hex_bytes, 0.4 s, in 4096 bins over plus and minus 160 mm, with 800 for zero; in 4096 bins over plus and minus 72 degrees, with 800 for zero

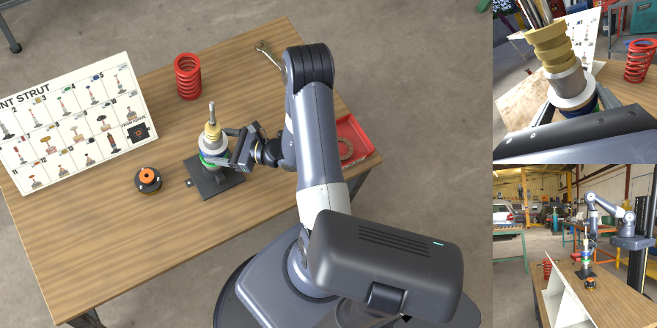R -32 1399 652, -89 37 28, 30 -1 95, 74. Base. Camera 1584, 3 92 39, 100 -4 0

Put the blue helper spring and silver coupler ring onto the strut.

6D47F987B8008008005F0800800800
